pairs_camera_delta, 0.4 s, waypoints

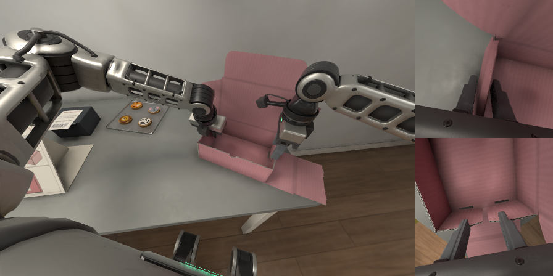R 210 32 420, 0 66 75, 38 -69 61, 46. L 17 -19 537, 16 36 92, 91 32 -28, 23. Base. Head 15 48. Camera 421, 0 -68 -74

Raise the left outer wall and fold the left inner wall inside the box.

R: position x=+0 y=+6 z=+5 rotation rx=-0.5 ry=+0.0 rz=+0.0 grip=+1 | L: position x=-9 y=+8 z=+18 rotation rx=+3.0 ry=-4.5 rz=+3.3 grip=-1 | base forward=+0 left=+0 turn_left=+0.0
